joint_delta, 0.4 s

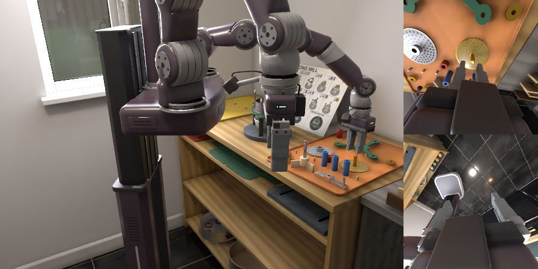R joints 44 2 26 118 0 34 -44, 274 -391 299, 0 0 -100, 0 -100 0, 94. L joints -5 80 4 49 0 48 40, 599 140 76, -1 0 -100, 58 -81 0, 27. Torso joints 874. Base. Camera 213 -991 572, -13 92 -36, 99 12 -5

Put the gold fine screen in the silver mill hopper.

R500501500499500500501500 L498522489474501511501500 B500500500
